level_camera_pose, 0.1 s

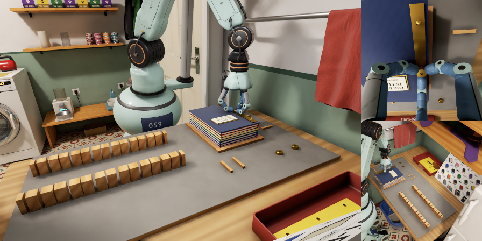R 189 288 719, 0 100 0, 99 1 -15, 14, tips 0 -15 131, 13 7 131, -13 8 132. Base. Camera 363, -2 40 92, 100 4 0
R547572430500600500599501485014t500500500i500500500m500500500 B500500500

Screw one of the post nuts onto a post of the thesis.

R547572430500600500578501438000t500507496i490494493m510494493
